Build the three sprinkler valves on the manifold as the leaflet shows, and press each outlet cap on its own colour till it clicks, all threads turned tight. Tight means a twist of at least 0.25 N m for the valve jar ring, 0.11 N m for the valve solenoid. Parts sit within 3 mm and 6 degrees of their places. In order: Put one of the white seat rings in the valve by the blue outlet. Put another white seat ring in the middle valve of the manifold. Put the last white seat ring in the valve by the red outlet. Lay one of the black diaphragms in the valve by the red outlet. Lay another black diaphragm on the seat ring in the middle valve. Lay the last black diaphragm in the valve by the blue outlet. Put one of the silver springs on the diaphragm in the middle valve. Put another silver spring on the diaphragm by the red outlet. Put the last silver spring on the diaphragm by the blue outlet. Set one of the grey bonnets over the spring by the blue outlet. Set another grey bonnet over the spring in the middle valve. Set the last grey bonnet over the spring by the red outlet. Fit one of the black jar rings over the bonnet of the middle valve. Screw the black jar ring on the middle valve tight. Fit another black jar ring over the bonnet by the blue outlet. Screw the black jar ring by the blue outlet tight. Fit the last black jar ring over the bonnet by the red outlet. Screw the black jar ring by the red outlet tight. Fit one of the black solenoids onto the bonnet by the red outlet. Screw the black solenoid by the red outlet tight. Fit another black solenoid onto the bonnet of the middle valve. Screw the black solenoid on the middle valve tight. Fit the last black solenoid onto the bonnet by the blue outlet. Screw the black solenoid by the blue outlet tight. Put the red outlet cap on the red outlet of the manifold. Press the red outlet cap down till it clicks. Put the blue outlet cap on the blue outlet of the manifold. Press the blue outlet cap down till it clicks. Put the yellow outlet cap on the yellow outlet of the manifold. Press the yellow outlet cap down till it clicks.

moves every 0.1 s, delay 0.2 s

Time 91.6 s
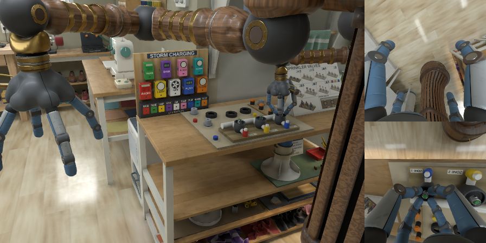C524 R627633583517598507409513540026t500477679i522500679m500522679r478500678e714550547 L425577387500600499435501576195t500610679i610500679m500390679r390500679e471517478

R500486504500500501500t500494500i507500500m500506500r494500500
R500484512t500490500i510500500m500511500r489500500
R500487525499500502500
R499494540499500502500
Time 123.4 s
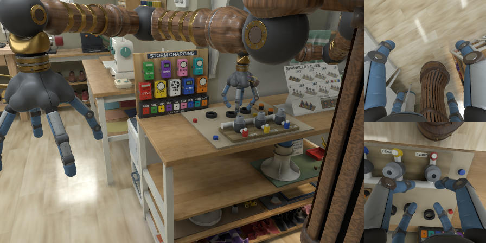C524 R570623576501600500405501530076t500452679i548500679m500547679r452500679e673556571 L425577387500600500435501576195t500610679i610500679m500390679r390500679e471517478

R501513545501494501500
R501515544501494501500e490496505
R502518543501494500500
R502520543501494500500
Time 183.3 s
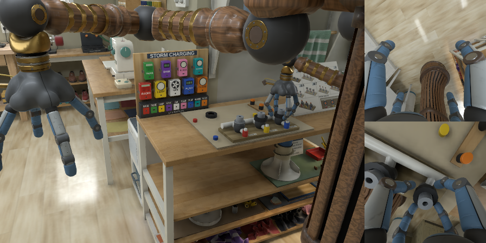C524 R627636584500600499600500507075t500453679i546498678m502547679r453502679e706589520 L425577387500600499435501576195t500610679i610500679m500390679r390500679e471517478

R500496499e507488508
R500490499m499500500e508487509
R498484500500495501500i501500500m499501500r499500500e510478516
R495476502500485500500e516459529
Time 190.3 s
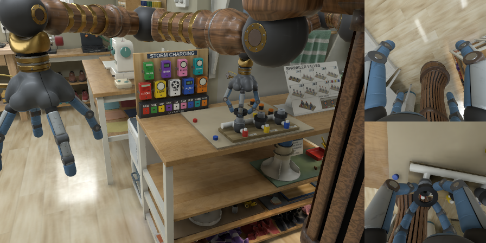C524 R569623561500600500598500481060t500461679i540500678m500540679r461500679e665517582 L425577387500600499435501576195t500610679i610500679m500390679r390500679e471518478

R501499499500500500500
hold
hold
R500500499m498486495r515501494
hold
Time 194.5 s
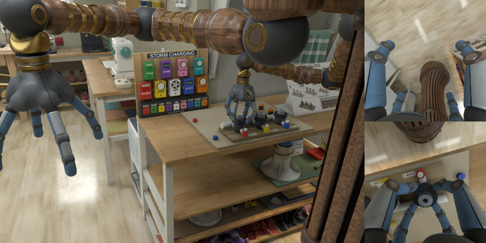C524 R569634560501600500428501569059t500461679i540499678m499539678r461499679e671584556 L425577387500600500435501576195t500610679i610500679m500390679r390500679e471518478

R499501499501552500500i488501496m500488496
R499501499500549500500e487522479
R499501499501547500500e494508492
R499502500501546500500e498502498
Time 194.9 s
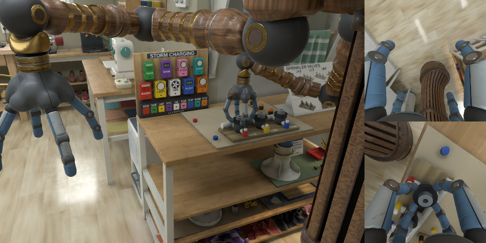C524 R569634560501600499500501600059t500461679i539500678m498540678r460499679e665599543 L425577387500600500435501576195t500610679i610500679m500390679r390500679e471518478

R499501500500544501500t500507498i491500498m500489497r512502496e499500500
R499501500500529501500t500502499i497500499m500496499r504500499e501497503
Rt500499500i500499500m500500499r500499500e504492509
R500501500500490500500t500498500i501500500m500501500r499500500e509482518
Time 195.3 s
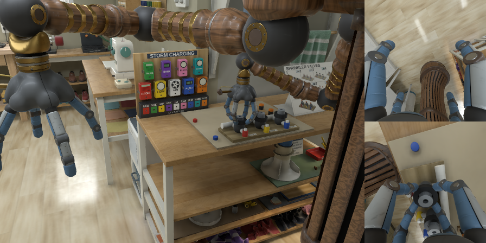C524 R569634560500600499565500576060t500462679i539501678m498541679r460500679e664601541 L425577386500600500435501576195t500610679i610500679m500390679r390500679e471518478

R500501499500477500500t500498500i502500500m500501500r499500500
R500500499500472501500t500497500i503500500m500502500r498500500e509479519
R500499499500469501500t500494500i506500500m501505500r495501500
R501499500500461501500m502505500r495501499
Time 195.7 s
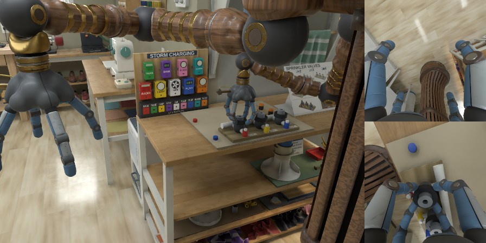C524 R569635560501600500563500578063t500460679i540501679m498543679r458499679e667595547 L425577387500600500435501576195t500610679i610500679m500390679r390500679e471518478

R501499500500452500500t500496500m502503500e508468524
R501498499500448500500i501499500m501500500r499500500
R501498499499448500500
R501499499499448500500r501500500e502467522
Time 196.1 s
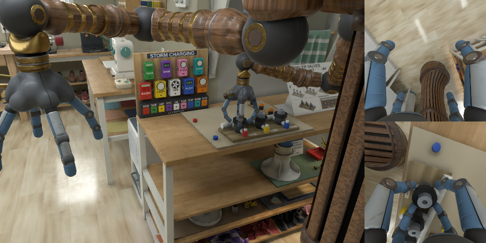C524 R569635560501600500502500600075t500454679i546501679m499548679r453500679e671584556 L425577387500600500435501576195t500610679i610500679m500390679r390500679e471518478

R500499500499449500500
R500499499499450500500
R500499499500450501500e499469516
R501499499500451501500
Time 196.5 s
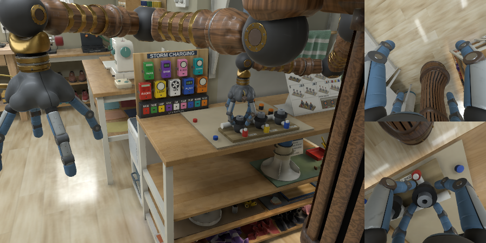C524 R569635560501600500429501571074t500453679i546500679m500547679r453500679e672569566 L425577387500600500435501576195t500610679i610500679m500390679r390500679e471518478

R501498500500454500500e497482509
R501499499500457500500
R501499499500458500500
R500499499500455500500
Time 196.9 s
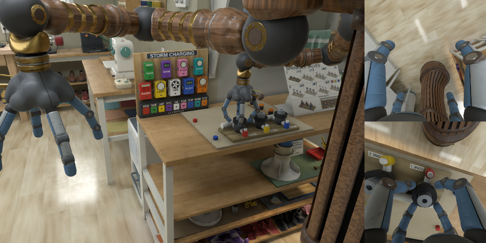C524 R569635560500600501400500503074t500453679i546500679m500547679r453500679e672557572 L425577387500600500435501576195t500610679i610500679m500390679r390500679e471518478

R500499499499452500500
R501499499500451500500
R500499499500452500500
R500499499500452500500
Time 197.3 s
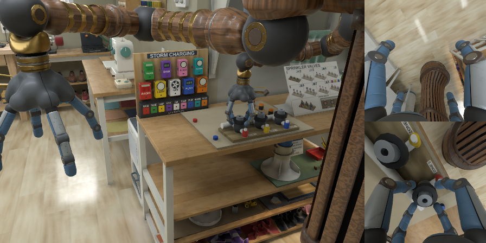C524 R569635560500600500422500438074t500453679i546500679m500547679r453500679e670547576 L425577387500600500435501576195t500610679i610500679m500390679r390500679e471518478

R501499500500452500500e491473509
R501498499500452500500
R500498499500452500500
R501499499500452500500t500502500m500499500r501500500
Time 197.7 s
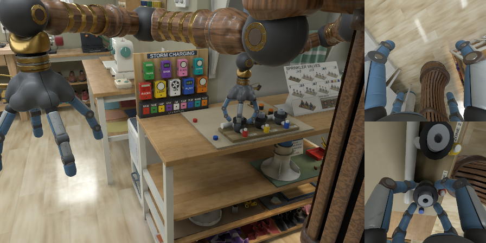C524 R569635560500600500486500401074t500453679i546500679m500547679r453500679e667536580 L425577387500600499435501576195t500610679i610500679m500390679r390500679e471518478

R501499499500452500500t500505500i496500500m500495500r505500500
R500499499500453500500t500505500
R500499499499460500500t500505500i496500500m500495500r505500500
R500499500499479500500t500505500i496500500m500495500r505500500
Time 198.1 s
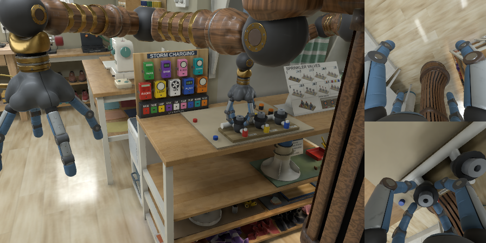C524 R569634560500600500549500413073t500454679i546500679m500547679r453500679e664526582 L425577387500600500435501576195t500610679i610500679m500390679r390500679e471518478

R501499500500502501500t500505500i500501500m500495500r505500500
R501499499501526501500t500505500m501499500r505500500e503510498
R501500499500543500500t500502500i498500500m500497499r501500500
R500500499500548500500t500505498i492499498m500492497r505500498
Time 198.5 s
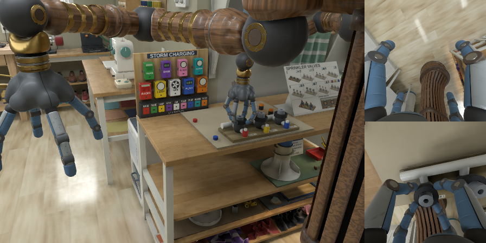C524 R569634560500600500580500440062t500461679i543500679m499542680r460500679e662523583 L425577387500600500435501576195t500610679i610500679m500390679r390500679e471518478

R501500499500548500500t500509496i487499496m499487495r510500496e505521496
R501500498500548500500t500511495i485500495m499484494r513499495
R500500498500548500500m499485495
R500499498500548500500m499486495
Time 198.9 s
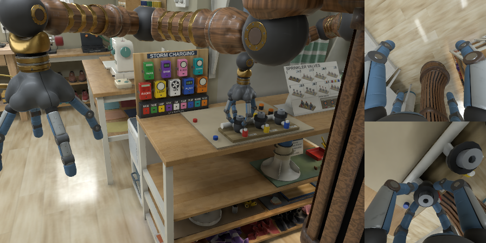C524 R569634561500600500523500403060t500461679i542500679m500541679r462500679e666531581 L425577387500600500435501576195t500610679i610500679m500390679r390500679e471518478

R500499498500549500500
R500500498500550500500i487500495e503525493
R499499498500550500500
R499499498500549500500
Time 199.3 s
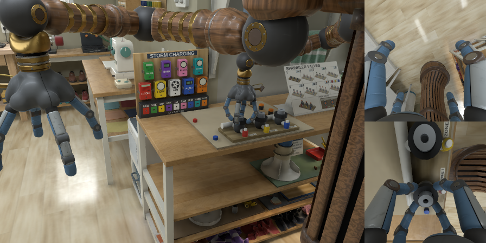C524 R569634561500600500451500413059t500461679i541500679m500540679r462499679e670542578 L425577387500600500435501576195t500610679i610500679m500390679r390500679e471518478

R499499498500549500500
R499499498500550500500
R499499498500550500500e500528488
R498499498500550500500
